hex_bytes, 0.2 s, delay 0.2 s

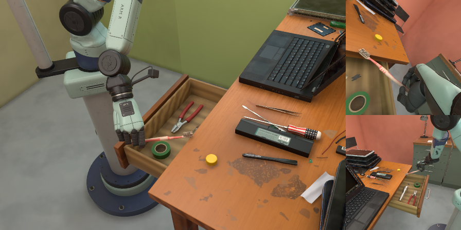R -165 674 581, -2 99 -15, 31 -13 -94, 0, tips 19 36 107, 19 55 108, 6 45 63, -10 43 56, -22 41 51. Camera 1447, -7 70 71, 100 10 0

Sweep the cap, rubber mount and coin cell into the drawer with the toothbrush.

8198A472180B8AC7DDFFF800800800800800800800800800800800800800800800
